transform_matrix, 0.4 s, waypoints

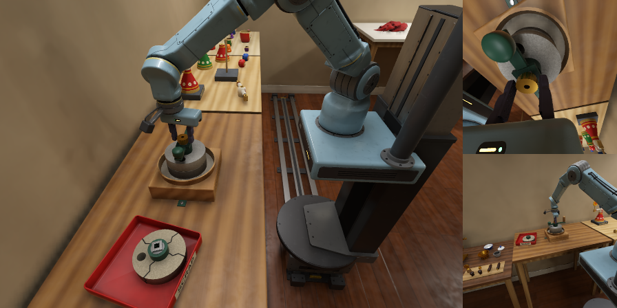R 590 222 164, 0 0 -100, 98 -18 0, 39. Base. Camera 383 767 557, 7 -77 -64, -100 -8 -2
matrix: 0.183 0.983 0.003 0.590 0.983 -0.183 -0.003 0.222 -0.002 0.003 -1.000 0.164; gripper: 0.039
base: 0.000 0.000 0.000

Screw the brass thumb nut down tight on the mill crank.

matrix: -0.704 0.710 0.008 0.585 0.710 0.704 -0.005 0.239 -0.010 0.002 -1.000 0.164
